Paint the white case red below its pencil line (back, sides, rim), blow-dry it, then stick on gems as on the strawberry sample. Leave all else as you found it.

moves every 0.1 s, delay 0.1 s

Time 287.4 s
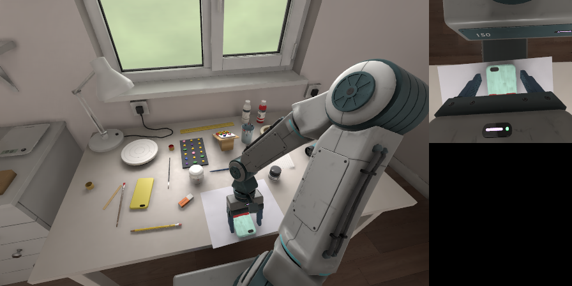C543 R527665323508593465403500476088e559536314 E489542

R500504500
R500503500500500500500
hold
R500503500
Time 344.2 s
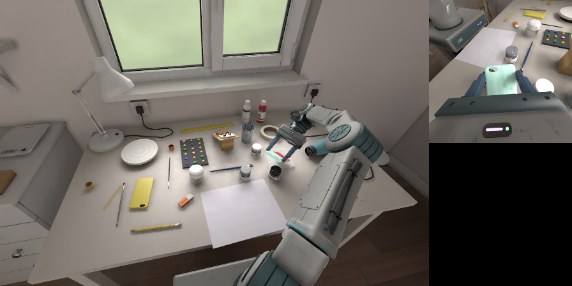C543 R563645390435556448437500578069e587582339 E489542

R500500499500504500500
R500500499500503500500
R500500499500503500500
R500500500500504500500
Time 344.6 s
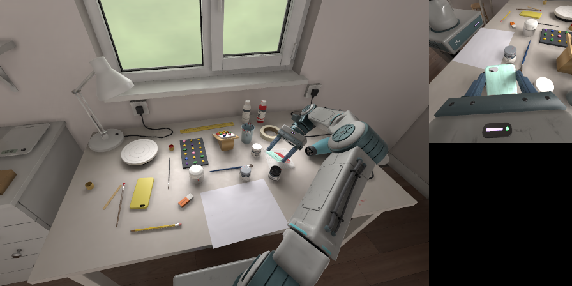C543 R563645389433556451441500581069e588581337 E489542

R500500500500504500500
R500499499500504500500
R500499499500504500500
R500500499500504500500
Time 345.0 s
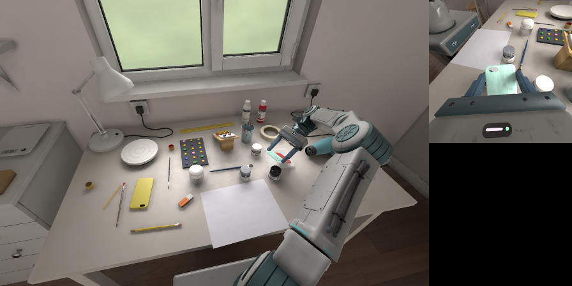C543 R563645389430556455446500584069e589580335 E489542

R499500499500503500500
R499500500500503500500
R500500500500504500500
R501500499500504500500
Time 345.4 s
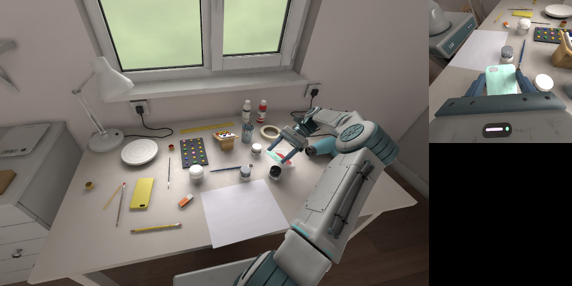C543 R563645389428556459451500587069e590578333 E489542

R501499499500504500500
R500499499500504500500
R499500499500504500500
R500500499500504500500
